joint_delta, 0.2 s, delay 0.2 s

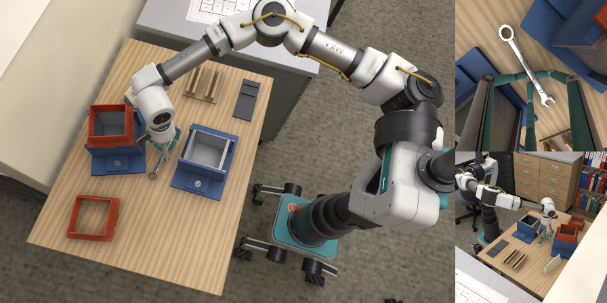R joints 102 15 -115 65 -75 71 -73, 643 0 11, 0 0 -100, 50 -87 0, 21, tips 0 -17 199, 17 9 199, -14 6 198. Torso joints 261. Base. Camera 421 319 987, 2 -37 -93, -95 -31 10

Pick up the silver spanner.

R499500499499500500499511t500495500i504503500m495504500 B500500500
